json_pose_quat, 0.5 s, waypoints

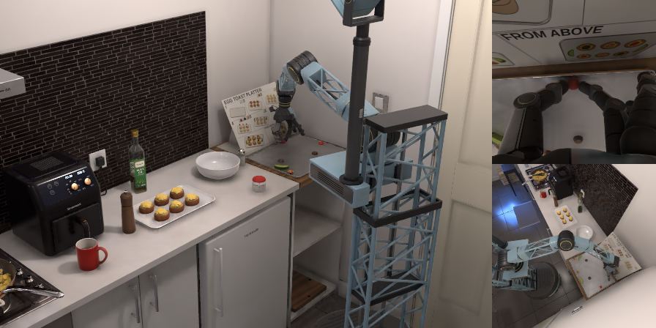R 922 -114 35, 1 0 -100, 22 -98 0, 16, tips 0 -22 176, 30 115 165, 0 18 178, -30 115 165. Camera -1778 1578 1354, 80 -43 -42, -48 -88 0
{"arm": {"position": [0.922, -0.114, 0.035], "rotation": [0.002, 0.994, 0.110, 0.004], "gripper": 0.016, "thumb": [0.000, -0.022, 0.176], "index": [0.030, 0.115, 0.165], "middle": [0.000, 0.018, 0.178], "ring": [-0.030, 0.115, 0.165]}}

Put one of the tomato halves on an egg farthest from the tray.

{"arm": {"position": [0.870, -0.064, 0.096], "rotation": [0.004, 0.992, 0.122, 0.003], "gripper": 0.001, "thumb": [0.000, -0.019, 0.175], "index": [0.030, 0.114, 0.166], "middle": [0.000, 0.014, 0.177]}}
